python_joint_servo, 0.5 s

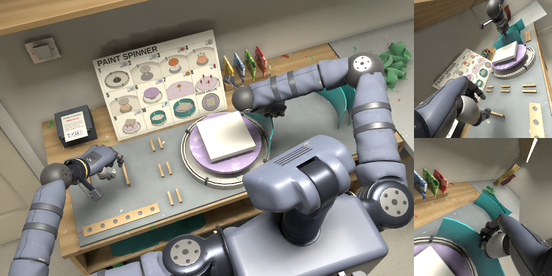R joints 110 19 -118 101 82 -102 148, 532 -158 155, 7 -8 -99, 31 -95 10, 0, tips 18 45 122, 21 59 125, 5 54 121, -10 40 66, -21 39 60. L joints 75 93 -76 112 123 -47 -44, 458 346 190, 16 -19 -97, -62 74 -25, 10, tips 15 -30 124, 15 -66 126, 6 -44 74, -10 -40 66, -21 -39 60. Torso joints 674. Base. Camera -208 246 1199, 56 -15 -82, -30 -95 -3
right.servo_j([1.927, 0.335, -2.065, 1.755, 1.423, -1.773, 2.590])
right.gripper.move(0.000)
right.move_thumb(0.018, 0.045, 0.122)
right.move_index(0.021, 0.059, 0.125)
right.move_middle(0.005, 0.054, 0.121)
right.move_ring(-0.010, 0.040, 0.066)
right.move_little(-0.021, 0.039, 0.060)
left.servo_j([1.308, 1.620, -1.321, 1.962, 2.145, -0.816, -0.762])
left.gripper.move(0.010)
left.move_thumb(0.015, -0.030, 0.124)
left.move_index(0.015, -0.066, 0.126)
left.move_middle(0.006, -0.044, 0.074)
left.move_ring(-0.010, -0.040, 0.066)
left.move_little(-0.021, -0.039, 0.060)
torso.move(0.674)
base.move(0.000, 0.000, 0.000)

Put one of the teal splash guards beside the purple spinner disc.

right.servo_j([1.908, 0.323, -2.067, 1.748, 1.415, -1.768, 2.604])
right.move_thumb(0.018, 0.062, 0.113)
right.move_index(0.021, 0.050, 0.121)
right.move_middle(0.004, 0.048, 0.118)
left.gripper.move(0.011)
